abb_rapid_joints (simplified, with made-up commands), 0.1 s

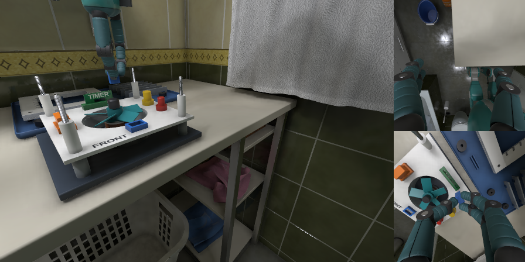R joints 106 64 -62 105 86 -95 93, 539 -170 854, 12 -2 -99, 87 -48 11, 1, tips 0 -10 145, 12 10 147, -12 6 145. L joints 76 82 -18 131 -76 111 -21, 383 269 904, 0 0 -100, 0 -100 0, 126, tips 0 75 145, 12 -74 147, -12 -74 147. Torso joints 345. Base. Head -40 26. Camera 160 -59 896, 69 -58 -44, -64 -76 0
T_ROB_R: MoveAbsJ [106.0,64.3,-61.7,105.1,86.2,-94.9,92.9], v10, fine, tool0;
T_ROB_R: g_MoveTo 1.3;
T_ROB_R: Set_thumb [0.0,-10.5,145.3];
T_ROB_R: Set_index [11.5,10.2,147.0];
T_ROB_R: Set_middle [-11.5,5.6,145.4];
T_ROB_L: MoveAbsJ [75.6,82.2,-18.0,130.9,-75.6,110.6,-21.0], v10, fine, tool0;
T_ROB_L: g_MoveTo 126.1;
T_ROB_L: Set_thumb [0.0,75.1,145.4];
T_ROB_L: Set_index [11.5,-74.1,146.5];
T_ROB_L: Set_middle [-11.5,-74.1,146.5];
Set_torso [344.6];
Set_base [0.0,0.0,0.0];
Set_head [-40.1,25.9];

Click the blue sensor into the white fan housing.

T_ROB_R: MoveAbsJ [105.6,66.3,-60.8,112.0,88.9,-95.9,96.1], v300, fine, tool0;
T_ROB_R: g_MoveTo 0.0;
T_ROB_R: Set_thumb [0.0,2.2,139.6];
T_ROB_R: Set_index [11.5,-3.7,141.2];
T_ROB_R: Set_middle [-11.5,-0.9,142.8];
T_ROB_L: MoveAbsJ [75.6,82.1,-18.1,130.9,-75.8,110.5,-21.1], v10, fine, tool0;
